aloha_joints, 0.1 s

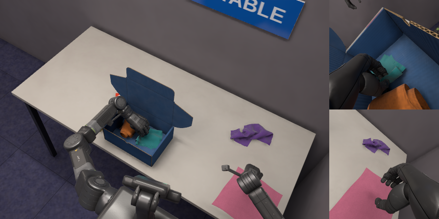R joints 78 59 -67 124 56 -85 62, 461 -222 988, 0 0 -100, 100 -1 0, 40, tips 15 19 124, 21 74 125, 4 74 125, -12 75 122, -28 77 109. L joints 49 52 -41 66 108 -83 -93, 495 346 830, 11 -15 -98, 2 99 -14, 1, tips 16 -43 122, 21 -58 125, 4 -58 124, -13 -58 122, -28 -60 109. Torso joints 282. Base. Camera -252 -183 2297, 52 28 -81, 52 -86 4
[0.847, 0.904, -0.715, 1.144, 1.877, -1.453, -1.628, 0.01, 0.016, -0.043, 0.122, 0.021, -0.058, 0.125, 0.004, -0.058, 0.124, -0.013, -0.058, 0.122, -0.028, -0.060, 0.109, 1.354, 1.022, -1.176, 2.165, 0.972, -1.486, 1.090, 0.42, 0.015, 0.019, 0.124, 0.021, 0.074, 0.125, 0.004, 0.074, 0.125, -0.012, 0.075, 0.122, -0.028, 0.077, 0.109, 0.282, 0.000, 0.000, 0.000]

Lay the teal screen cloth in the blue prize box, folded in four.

[0.860, 0.911, -0.717, 1.166, 1.870, -1.463, -1.597, 0.20, 0.015, -0.028, 0.124, 0.021, -0.062, 0.126, 0.004, -0.062, 0.125, -0.013, -0.062, 0.122, -0.028, -0.064, 0.109, 1.354, 1.022, -1.176, 2.165, 0.972, -1.486, 1.090, 0.42, 0.015, 0.019, 0.124, 0.021, 0.074, 0.125, 0.004, 0.074, 0.125, -0.012, 0.075, 0.122, -0.028, 0.077, 0.109, 0.282, 0.000, 0.000, 0.000]
